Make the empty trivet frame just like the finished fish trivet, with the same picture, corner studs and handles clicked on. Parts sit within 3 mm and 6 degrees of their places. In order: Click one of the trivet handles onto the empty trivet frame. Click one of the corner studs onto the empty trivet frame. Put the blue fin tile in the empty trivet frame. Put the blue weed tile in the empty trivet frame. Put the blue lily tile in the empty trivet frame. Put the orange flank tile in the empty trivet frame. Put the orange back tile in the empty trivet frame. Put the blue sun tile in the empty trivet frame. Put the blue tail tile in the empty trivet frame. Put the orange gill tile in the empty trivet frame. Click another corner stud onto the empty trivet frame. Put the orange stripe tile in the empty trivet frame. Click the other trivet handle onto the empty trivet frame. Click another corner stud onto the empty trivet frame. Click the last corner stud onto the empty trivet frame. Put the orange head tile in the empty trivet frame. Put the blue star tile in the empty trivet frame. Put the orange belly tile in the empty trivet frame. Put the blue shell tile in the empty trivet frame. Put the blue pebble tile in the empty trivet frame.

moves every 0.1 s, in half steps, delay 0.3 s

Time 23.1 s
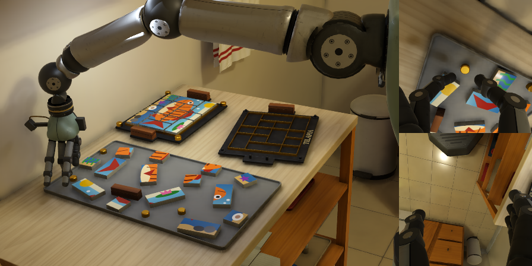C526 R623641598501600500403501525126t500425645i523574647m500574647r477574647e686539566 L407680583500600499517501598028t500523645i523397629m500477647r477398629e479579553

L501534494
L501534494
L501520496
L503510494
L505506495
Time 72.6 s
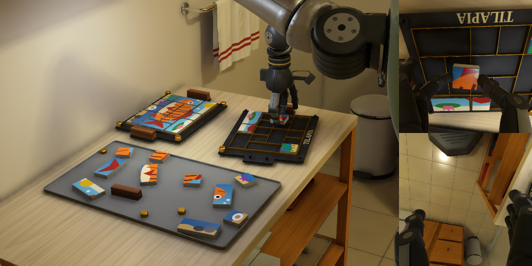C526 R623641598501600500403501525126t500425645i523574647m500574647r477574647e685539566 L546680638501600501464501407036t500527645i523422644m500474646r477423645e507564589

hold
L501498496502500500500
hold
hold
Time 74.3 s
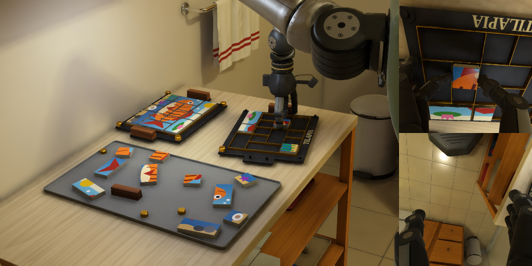C526 R623641598501600500403501525126t500425645i523574647m500574647r477574647e685539566 L547684639500600499469499405036t500527645i523422645m500474646r477423645e510566593

Lt500493498m500511497e550454514
L501498496500500502500t500497499m500505499
L501502496t500501500m500499500
hold
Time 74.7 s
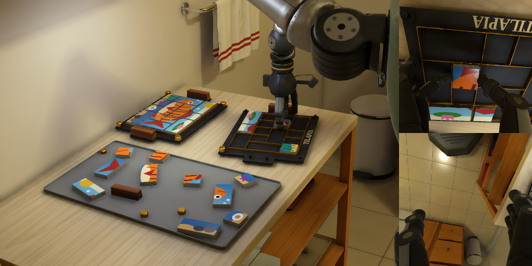C526 R623641598501600500403501525126t500425645i523574647m500574647r477574647e685539566 L547684639500600499469499405036t500527645i523422645m500474646r477423645e517558594

Lt500501500
Lt500501500m500499500
Lt500503500i500497499m500498500r500497499
L501486496t500507500i500492496m500494500r500492496
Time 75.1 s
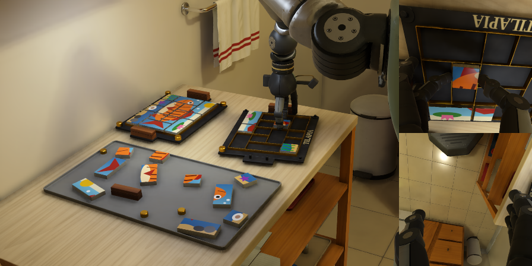C526 R623641598501600500403501525126t500425645i523574647m500574647r477574647e685539566 L547685639499600499469498405039t500529645i523422645m500472647r477423645e518558595

L501470496t500509500i500485491m500491500r500487493
L496462491t500508500i500484490r500486492
L487462483i500485490r500485490
L472474468500498500500i500490493r500488492
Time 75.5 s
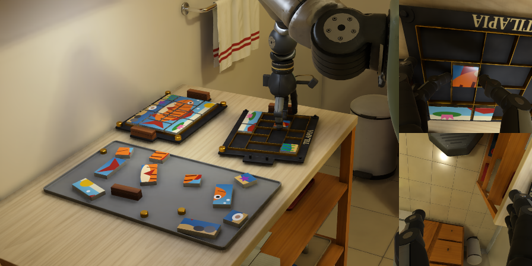C526 R623641598501600500403501525126t500425645i523574647m500574647r477574647e685539566 L547683639499600499469498405047t500533645i523417642m500468647r477418643e518556593

L456488453500496500500i500494495r500491493e457492461
L440498433500494500500i500497497r500495496e441498446
L428498421500494500500e428504429
L423498414502494500500e428504419
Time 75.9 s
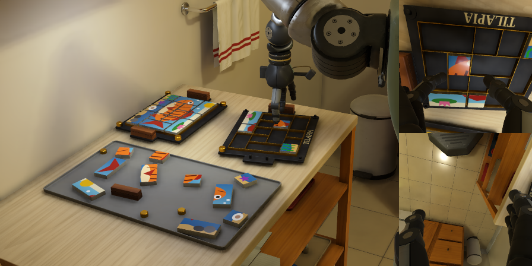C526 R623641598501600500403501525126t500425645i523574647m500574647r477574647e685539566 L542677634499600499470499405058t500539645i523400631m500463646r477401632e510553586

L424498412502494500500e443494415
L424498412500494500500i500499500e456486414
L423498414500494500500e473478419
L422498411500494500500e488466424
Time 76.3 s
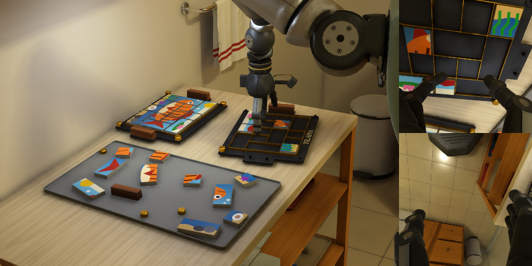C526 R623641598501600500403501525126t500425645i523574647m500574647r477574647e685539566 L526677617500600500475500403059t500539645i523398629m500463646r477398630e495553567

L422498411500492502500e494466427
L422500409500492500500e497470430
L422500411500494500500
L427500416500494500500
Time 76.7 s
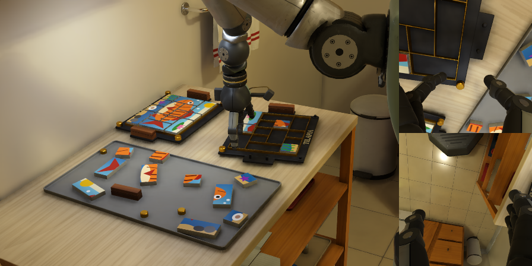C526 R623641598501600500403501525126t500425645i523574647m500574647r477574647e686539566 L509677599500600501479501402059t500539645i523397629m500463646r477398630e491546549

L433500424500492500500
L449504439500494500500
L462510456500496500500
L475512471
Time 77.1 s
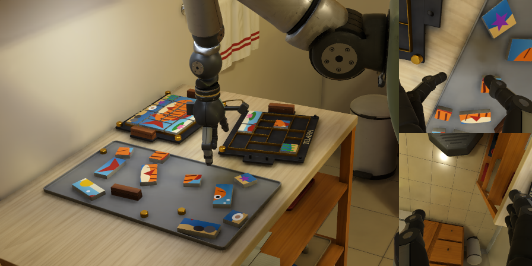C526 R623641598501600500403501525126t500425645i523574647m500574647r477574647e685539566 L492677581500600501484502401059t500539645i523397629m500463646r477398630e492540537

L487512483500498502500
L494508491
hold
L503498496
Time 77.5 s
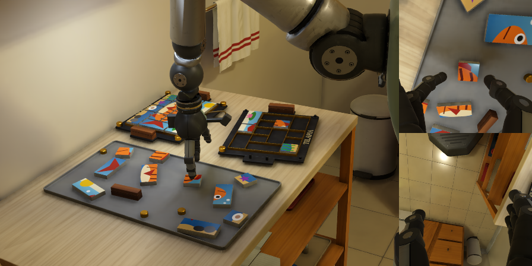C526 R623641598501600500403501525126t500425645i523574647m500574647r477574647e685539566 L484679573500600502487502401059t500539645i523397629m500463646r477398630e492540534

hold
hold
hold
hold
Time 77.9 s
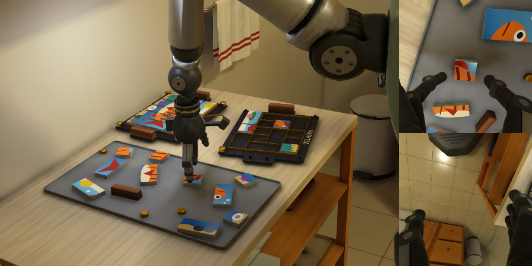C526 R623641598501600500403501525126t500425645i523574647m500574647r477574647e685539566 L483680572500600501487501401059t500539645i523397629m500463646r477398630e491540534

L502498498
hold
L502498498
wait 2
L500516500500498498500t500497500m500503500
L500532500t500494500m500506500
L500532500t500490500m500509500
L500520500t500489500m500511500
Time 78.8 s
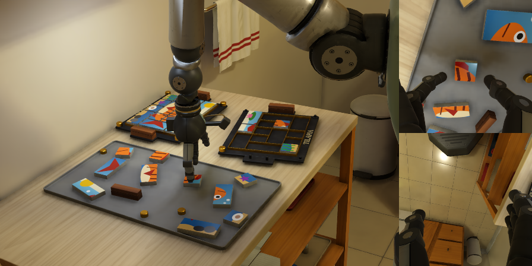C526 R623641598501600500403501525126t500425645i523574647m500574647r477574647e685539566 L484680572500600501487501401059t500539645i523397629m500463646r477398630e491542535

L502510498t500499500m500502500
L502502498t500496499i500501501m500506499r500502502
Lt500494498i500505504m500510497r500506505
Lt500490498i500507506m500514497
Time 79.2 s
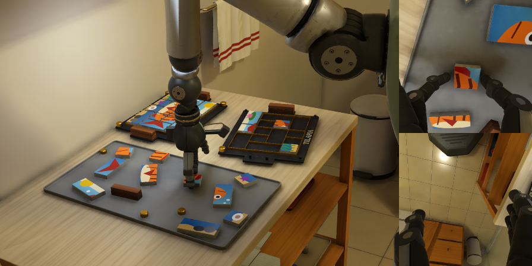C526 R623641598501600500403501525126t500425645i523574647m500574647r477574647e685539566 L483687573501600501488501401040t500530645i523397629m500472647r477398630e488546537

Li500506505m500512497r500506505
Lt500491498i500506505r500506505
Li500506505m500512497r500507505
Li500507505r500507505
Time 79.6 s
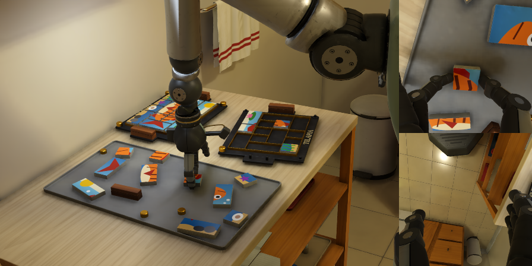C526 R623641598501600500403501525126t500425645i523574647m500574647r477574647e685539566 L484687573501600501488501401037t500529644i523402633m500475646r477403634e488546537

L502496498r500506504
L502484498r500506503
L502468498i500503502r500504502
L506456501500506500500r500503502
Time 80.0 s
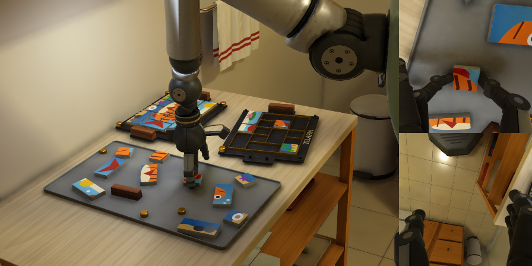C526 R623641598501600500403501525126t500425645i523574647m500574647r477574647e685539566 L483687573501600501488501401036t500528645i523409639m500475646r477410639e488546537

L511456506500514500500r500505502
L517472520502530500500
L526488532500546500500r500502501
L534496543500562500500r500503501e504504540
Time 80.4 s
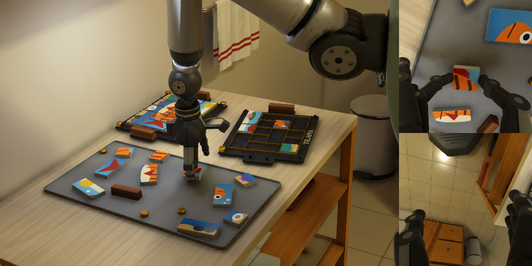C526 R623641598501600500403501525126t500425645i523574647m500574647r477574647e685539566 L484681573501600501486501401036t500528645i523412641m500475646r477415642e490542535

L541498553500572500500e505506548
L544498554500574500500
L544496554502576500500
L543496553502574500500
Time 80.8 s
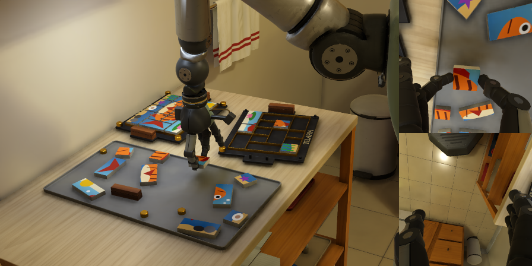C526 R623641598501600500403501525126t500425645i523574647m500574647r477574647e685539566 L489678580501600501454502411036t500528645i523413641m500475646r477419644e493540539

L544496556500574500500
L542496555500574500500e512512555
L543498553502574500500e516508554
L544498554502574500500e518510554
